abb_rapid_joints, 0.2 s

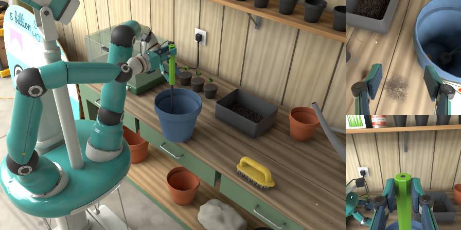R joints -70 31 93 122 23 49, 218 390 1337, -1 100 0, 100 1 0, 23. L joints 121 -13 113 51 84 56, 92 540 1113, 68 15 -72, 22 -98 1, 64. Torso joints 537. Camera 1077 -462 1938, -56 57 -60, 71 70 0
T_ROB_R: MoveAbsJ [-69.6,30.6,93.0,121.5,23.0,49.1], vmax, fine, tool0;
T_ROB_R: g_MoveTo 23.4;
T_ROB_L: MoveAbsJ [120.5,-12.9,113.3,51.4,84.2,56.4], vmax, fine, tool0;
T_ROB_L: g_MoveTo 63.8;
Set_torso [537.1];

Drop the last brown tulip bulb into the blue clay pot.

T_ROB_R: MoveAbsJ [-69.6,30.6,93.0,121.6,23.0,48.9], vmax, fine, tool0;
T_ROB_R: g_MoveTo 12.1;
T_ROB_L: MoveAbsJ [121.6,-12.5,116.8,55.2,77.4,58.4], vmax, fine, tool0;
